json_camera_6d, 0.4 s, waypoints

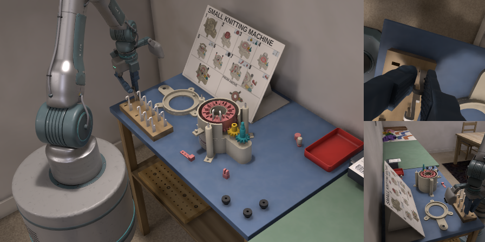R -180 -123 1883, 9 77 64, 81 -42 40, 12. Base. Camera 1160, -8 -77 -63
{"arm": {"position": [-0.180, -0.123, 1.883], "rotation": [-0.576, -0.483, 0.659, 0.813, -0.424, 0.399], "gripper": 0.012}, "base": [0.000, 0.000, 0.000]}

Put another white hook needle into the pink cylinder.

{"arm": {"position": [-0.175, -0.176, 1.830], "rotation": [-0.540, -0.501, 0.676, 0.837, -0.404, 0.369], "gripper": 0.000}, "base": [0.000, 0.000, 0.000]}
